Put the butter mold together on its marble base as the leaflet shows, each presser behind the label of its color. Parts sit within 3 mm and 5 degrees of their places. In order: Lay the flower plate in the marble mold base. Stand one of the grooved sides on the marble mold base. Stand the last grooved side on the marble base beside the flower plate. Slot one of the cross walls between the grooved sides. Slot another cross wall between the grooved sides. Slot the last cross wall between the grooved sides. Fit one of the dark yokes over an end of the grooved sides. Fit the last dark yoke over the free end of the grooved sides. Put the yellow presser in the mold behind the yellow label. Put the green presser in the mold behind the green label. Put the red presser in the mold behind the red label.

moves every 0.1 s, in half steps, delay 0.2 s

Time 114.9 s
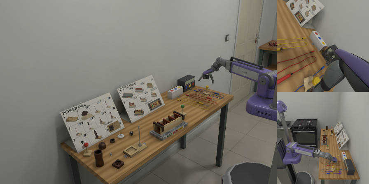C524 R654715782499600500406499535071t523486621i523615614m506530589r492531578l482532571e692665753

R505528504
R502516499
R502504499
hold
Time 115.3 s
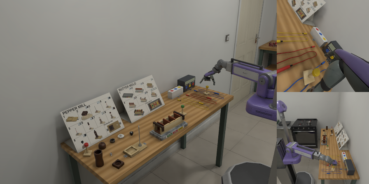C524 R658723785500600500406500533071t523486621i523615614m506530589r492531578l482532571e695671756

hold
hold
hold
R499498498
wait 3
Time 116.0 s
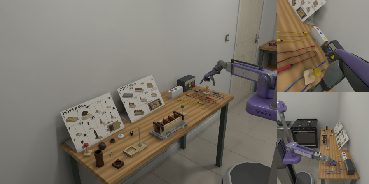C524 R658723785500600500406500533071t523486621i523615614m506530589r492531578l482532571e695671756

Rt492511501i499490505m500506510
Rt491516502i499486506m500508511
Rt492516503i500486506m500508511
Rt497513501i500485504m499510510
Rt499509500i500485503m499510509
